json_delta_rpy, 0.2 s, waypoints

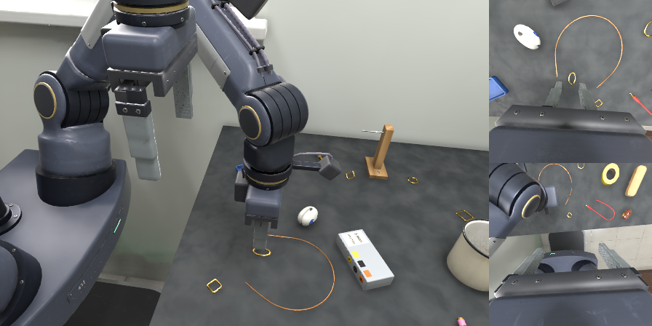R 369 -78 280, 0 0 -100, 0 -100 0, 110. L 476 4 48, -1 0 -100, -1 -100 0, 34. Camera 490 -378 482, -9 79 -61, 99 14 3

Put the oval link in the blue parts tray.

{"right": {"position": {"x": 0.1, "y": 0.9, "z": -0.4}}, "left": {"position": {"x": 0.3, "y": -2.9, "z": -22.7}, "rotation": {"roll": -0.3, "pitch": -0.3, "yaw": 0.4}}}
